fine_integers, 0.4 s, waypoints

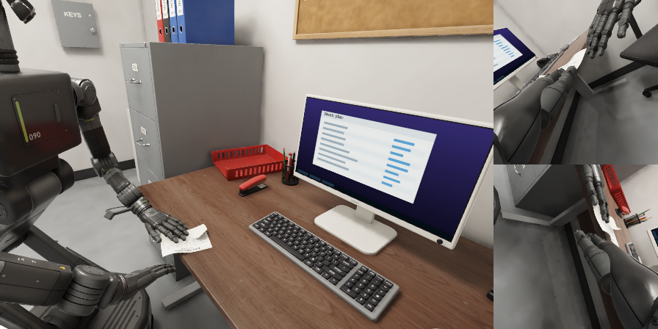R 455 -225 686, 29 7 -95, 4 100 9, 30, tips 56 104 75, 27 143 97, 4 153 102, -17 145 98, -40 123 85. L 399 5 673, 40 -20 -89, -80 40 -45, 30, tips 55 -104 74, 27 -144 96, 4 -154 101, -17 -146 97, -40 -123 85. Camera 749 -667 1285, -10 91 -39, 99 12 2
45495,-22475,68551,792,28437,1156,2960,5576,10380,7455,2691,14335,9703,433,15344,10182,-1739,14459,9774,-4009,12274,8520,39924,519,67348,-15002,24179,-5737,3049,5517,-10358,7445,2659,-14417,9616,420,-15397,10107,-1750,-14553,9674,-3958,-12253,8535

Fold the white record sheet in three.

44138,-19613,68551,786,28441,1158,2910,5483,10379,7458,2696,14309,9725,400,15314,10163,-1732,14397,9835,-3962,12286,8466,39788,771,66459,-15157,24320,-5351,1591,5515,-10356,7448,2758,-13732,10315,319,-14707,10901,-1750,-14153,10074,-4000,-12199,8604
